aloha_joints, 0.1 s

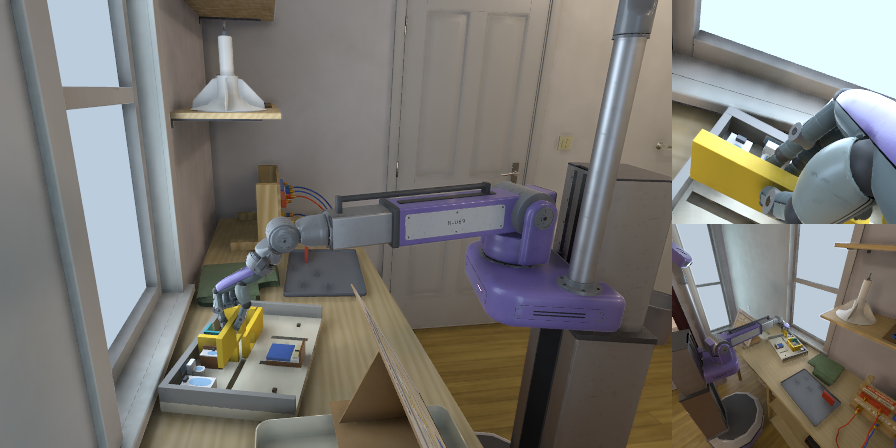R joints -20 88 122 -2 -49 29, 725 269 973, -1 26 -97, 100 -4 -3, 9, tips 15 33 122, 24 57 122, 6 58 123, -8 29 72, -17 31 64. Torso joints 692. Base. Camera 424 1068 1471, 8 -95 -30, -100 -9 1
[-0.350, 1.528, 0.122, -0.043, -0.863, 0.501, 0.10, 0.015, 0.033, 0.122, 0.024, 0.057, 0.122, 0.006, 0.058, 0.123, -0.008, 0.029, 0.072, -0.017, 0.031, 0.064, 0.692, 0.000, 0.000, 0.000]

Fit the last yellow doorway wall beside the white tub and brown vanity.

[-0.349, 1.495, 0.126, -0.037, -0.831, 0.490, 0.00, 0.016, 0.039, 0.121, 0.024, 0.054, 0.121, 0.006, 0.055, 0.122, -0.008, 0.029, 0.071, -0.016, 0.031, 0.064, 0.692, 0.000, 0.000, 0.000]
